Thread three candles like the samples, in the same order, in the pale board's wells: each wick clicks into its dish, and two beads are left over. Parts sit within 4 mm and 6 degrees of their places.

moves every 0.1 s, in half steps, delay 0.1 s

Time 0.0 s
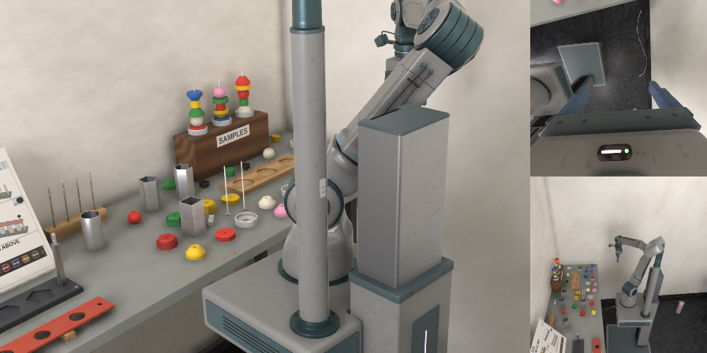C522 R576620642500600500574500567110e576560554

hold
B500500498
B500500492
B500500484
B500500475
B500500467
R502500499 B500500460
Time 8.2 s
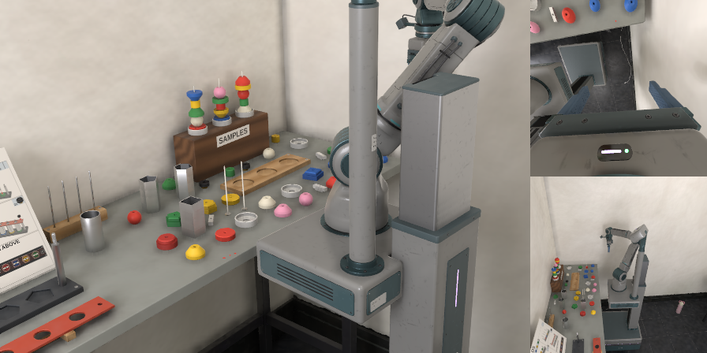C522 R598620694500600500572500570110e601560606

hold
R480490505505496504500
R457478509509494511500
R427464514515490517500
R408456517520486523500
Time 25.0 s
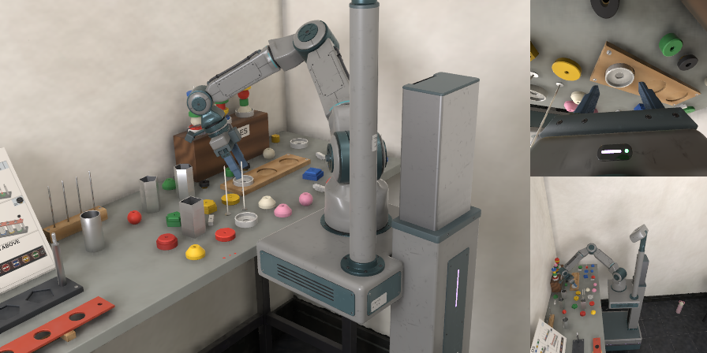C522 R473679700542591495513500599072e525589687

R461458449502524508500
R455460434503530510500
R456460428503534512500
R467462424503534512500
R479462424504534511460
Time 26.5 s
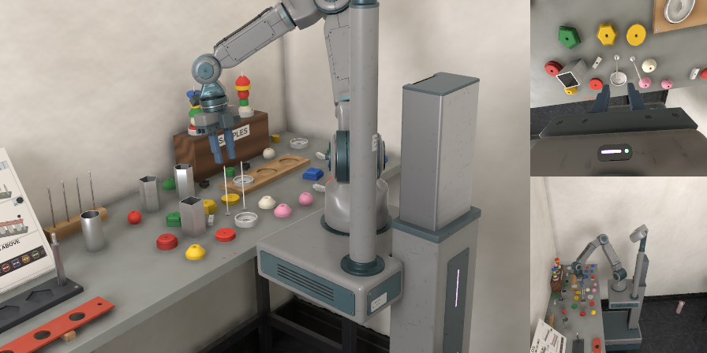C522 R465652655512598487573500569032e536557661

hold
R500500500
hold
hold
hold
R495522503
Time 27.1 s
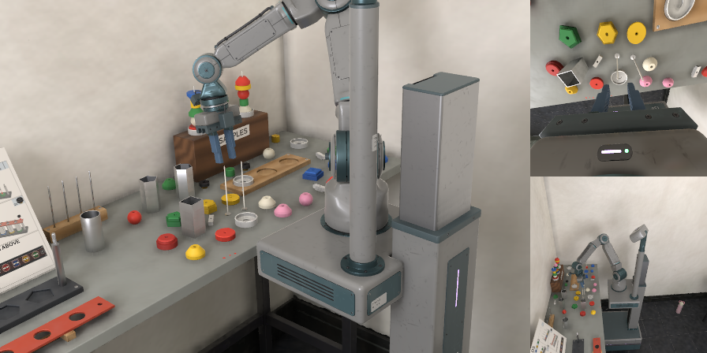C522 R465652655512598487573500568032e537556660

R491548505
R493566504
R498570501
R502562499
R500548500
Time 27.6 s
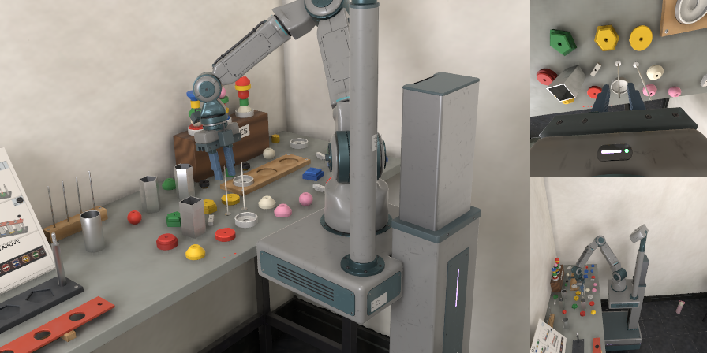C522 R464666656512598487573500568032e532561666

R500526500
R500512500
R500504500
hold
hold
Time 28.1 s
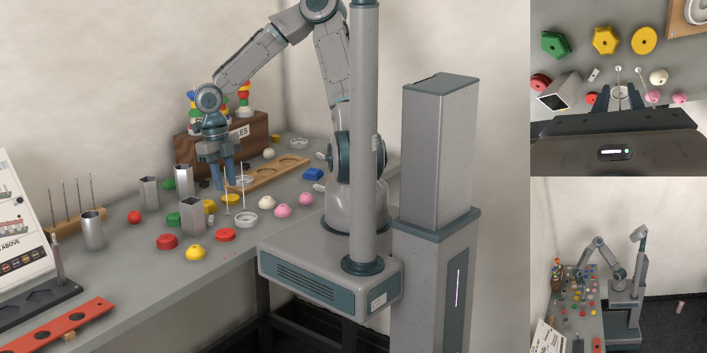C522 R464671656512598487573500568032e529564669

R500498500500500500468
hold
R500500500
hold
R500498500
R501484506
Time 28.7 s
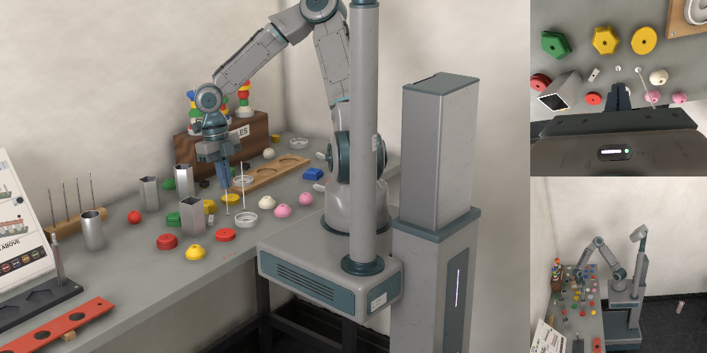C522 R464671656512598487573500568001e529564669

R502468515500502500500
R507460540500504500500
R509462567500508500500
R513470585500510500500
R513482594500510500500
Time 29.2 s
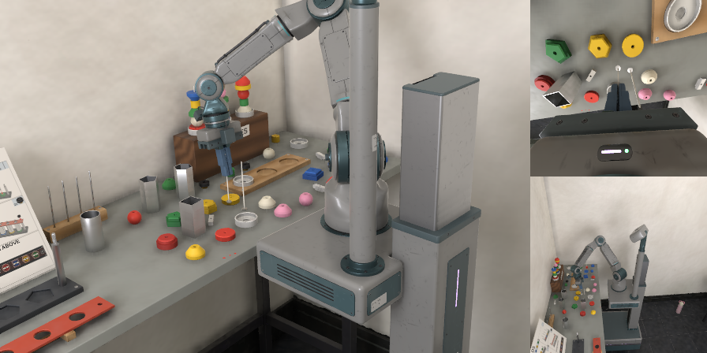C522 R465663663511598487575500566001e534563668

R513492599500510500500
R513496599500510500500
R514498596500510500500
R513500590500510500500
R511502575502508499500
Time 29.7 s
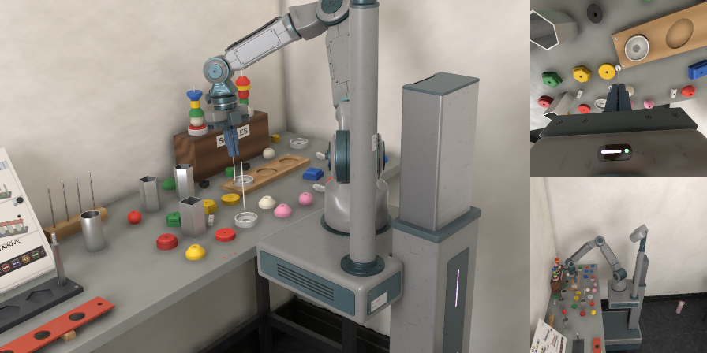C522 R469660688510598485581500558001e540568674

R507500556502506499500
R505498536
R503500526500502500500
R502500515500502500500
R501500509
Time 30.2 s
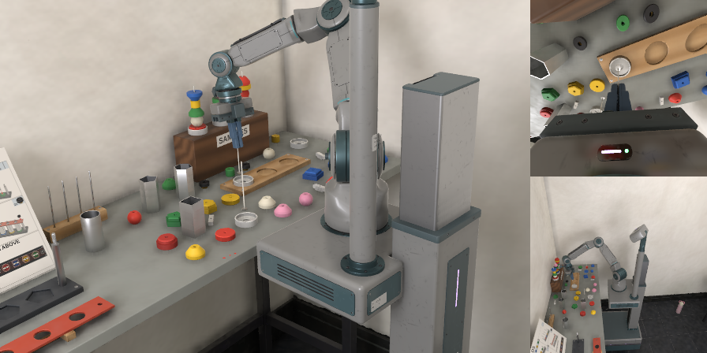C522 R471660702510598485584500554001e540573678

R500500504
hold
hold
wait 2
R505506493
R512512484
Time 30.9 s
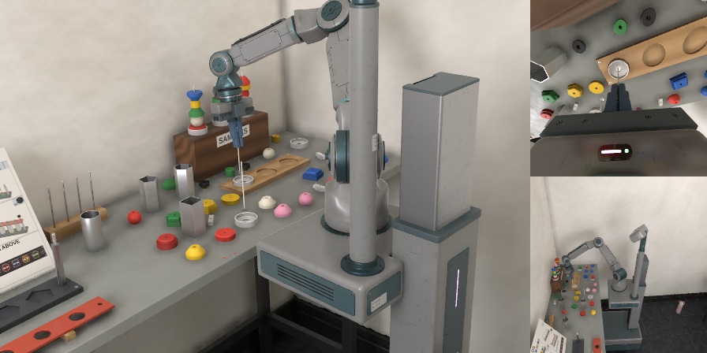C522 R471660703509598485584500554001e540573678

R512518481
R508522486
R505520493
R502516499
R501512502
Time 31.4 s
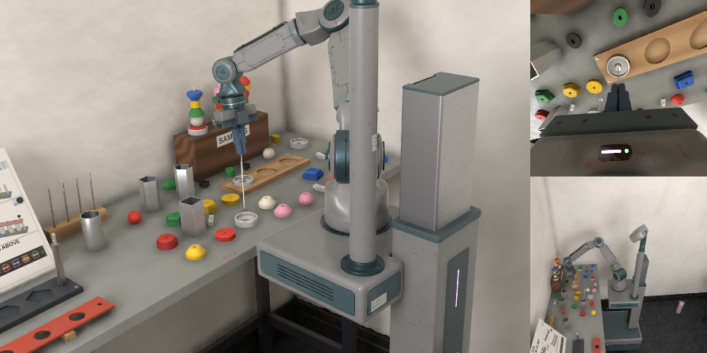C522 R473665700510598485584500554001e542573678

R500512500
R500508500
R500506500
R500510500
R500516500e494502501
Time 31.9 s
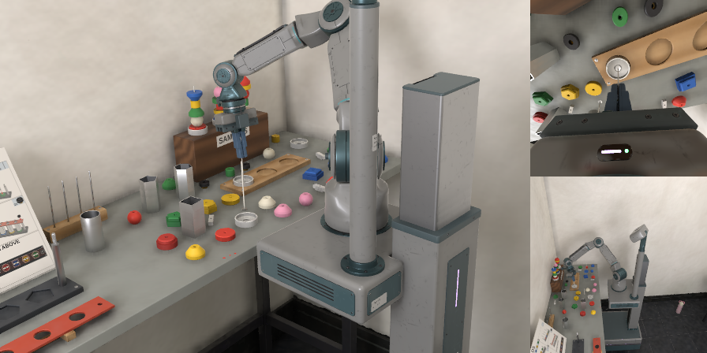C522 R473667700510598485584500554001e541574679

R500520500
R500524500
hold
hold
R500512500
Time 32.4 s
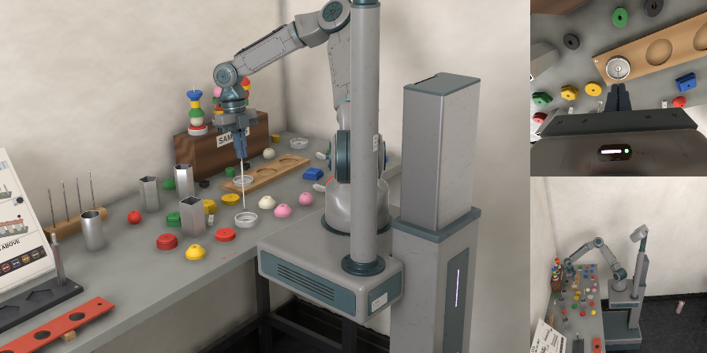C522 R473668700509598485584500554001e541574679

R500500500
R500496500
R500492500
hold
R500496500
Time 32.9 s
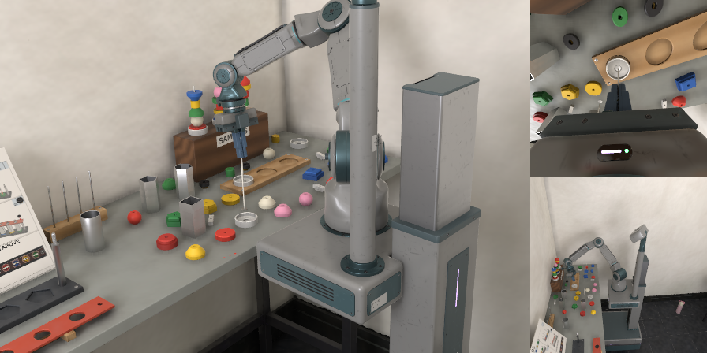C522 R473667700510598485584500554001e541574678

hold
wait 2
R500502500
R500506500500500500531
hold
hold
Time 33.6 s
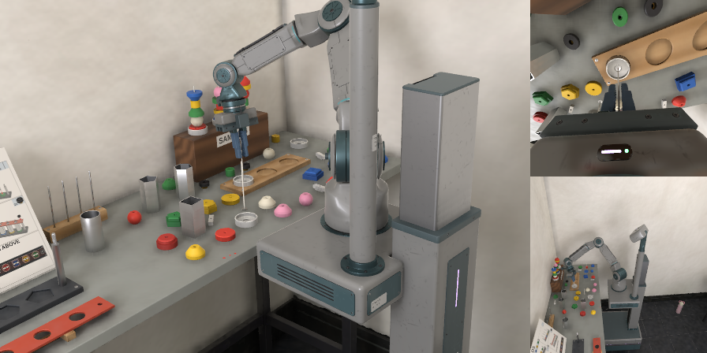C522 R473667700510598485584500554010e541573678

hold
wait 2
R498478501
R499460503
R506456494500504500500
R517470481499508498500
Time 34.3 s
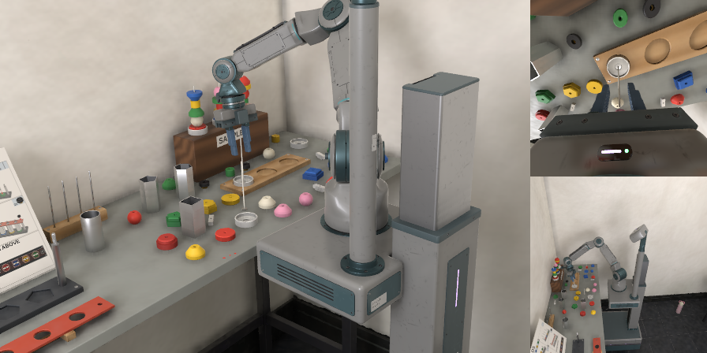C522 R473663700509598485584500554032e541572677

R538486457496514498500
R557502435494522497500
R572514421494528497500
R575518415494530497500e545454442
R575522410492530498500
